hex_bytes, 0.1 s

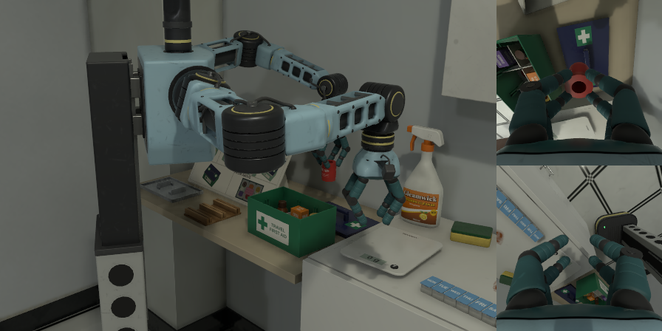R 239 417 986, 0 100 0, -100 0 -6, 29, tips 19 -23 131, 19 23 131, -19 23 131, -19 -23 131. L 236 482 1535, 1 100 1, 89 -1 45, 17, tips 19 16 130, 19 -17 130, -19 -18 130, -19 18 130. Base. Camera 669, 0 31 95, 100 0 0

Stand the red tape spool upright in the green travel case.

800800800800800800BCE80080080080080080080080080080080080076E70E7FF7FF7FB9D3FBD800800800800800800800800800800800800800800800
